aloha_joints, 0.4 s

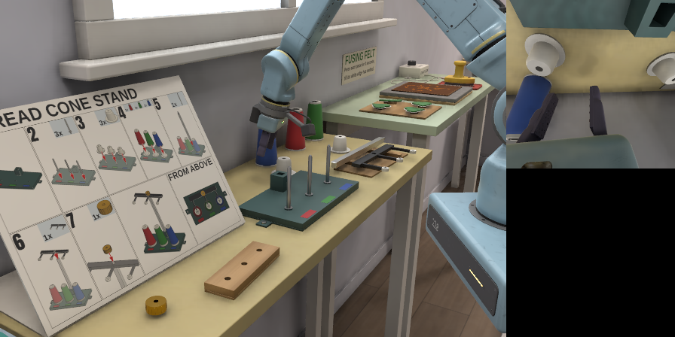R joints 46 41 9 109 -6 20 -26, 484 -332 75, 24 -8 -97, 32 95 0, 51. Torso joints 503. Camera 504 806 420, 0 -95 -32, -100 0 -1
[0.809, 0.712, 0.153, 1.894, -0.099, 0.345, -0.455, 0.71, 0.503]

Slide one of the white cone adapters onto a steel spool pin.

[0.737, 0.699, 0.017, 1.901, -0.026, 0.384, -0.277, 0.71, 0.503]
